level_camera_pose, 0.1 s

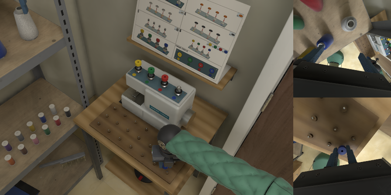R 93 971 447, 0 100 0, 100 0 4, 26. L -413 455 696, 0 100 0, 100 0 7, 110. Camera 1715, 2 78 63, 100 -2 0
R523743362500600500600500504026 L397614424500600500600500507110

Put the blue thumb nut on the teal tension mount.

R522731364499600500600500509019
